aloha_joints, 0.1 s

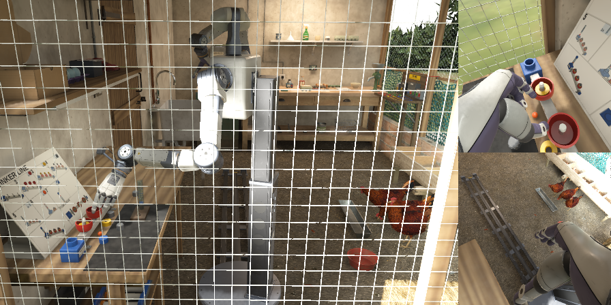R joints -17 142 51 139 -48 98 28, 300 -251 1350, 38 -8 -92, -61 -77 -18, 96, tips 15 -12 123, 21 106 124, 4 106 125, -13 107 122, -28 104 102. L joints -19 39 15 103 -3 -78 117, 389 599 958, 43 13 -89, 27 -96 0, 30, tips 15 -16 124, 15 -78 126, 6 -44 74, -10 -40 66, -21 -39 59. Torso joints 895. Base. Camera -456 1618 1571, 29 -91 -31, -95 -31 1
[-0.333, 0.672, 0.255, 1.797, -0.044, -1.355, 2.039, 0.31, 0.015, -0.016, 0.124, 0.015, -0.078, 0.126, 0.006, -0.044, 0.074, -0.010, -0.040, 0.066, -0.021, -0.039, 0.059, -0.305, 2.475, 0.885, 2.427, -0.842, 1.719, 0.484, 1.00, 0.015, -0.012, 0.123, 0.021, 0.106, 0.124, 0.004, 0.106, 0.125, -0.013, 0.107, 0.122, -0.028, 0.104, 0.102, 0.895, 0.000, 0.000, 0.000]

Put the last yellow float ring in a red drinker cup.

[-0.227, 0.639, 0.152, 1.793, -0.059, -1.578, 2.032, 0.32, 0.015, -0.016, 0.124, 0.015, -0.079, 0.126, 0.006, -0.044, 0.074, -0.010, -0.040, 0.066, -0.021, -0.039, 0.060, -0.304, 2.474, 0.885, 2.428, -0.841, 1.720, 0.483, 1.00, 0.015, -0.012, 0.123, 0.021, 0.106, 0.124, 0.004, 0.106, 0.125, -0.013, 0.107, 0.122, -0.028, 0.104, 0.102, 0.894, 0.000, 0.000, 0.000]
